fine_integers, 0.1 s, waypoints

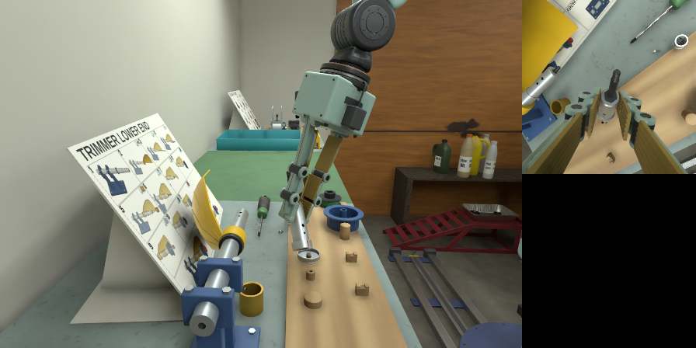R 818 322 109, 31 15 -94, -68 -66 -33, 29. Base. Camera 833 904 347, 9 -96 -28, -100 -9 -1
81769,32206,10947,-26219,11352,-3358,2881,0,0,0

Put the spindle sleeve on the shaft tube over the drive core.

82019,31995,11064,-25918,11530,-3012,1767,-1,3,2
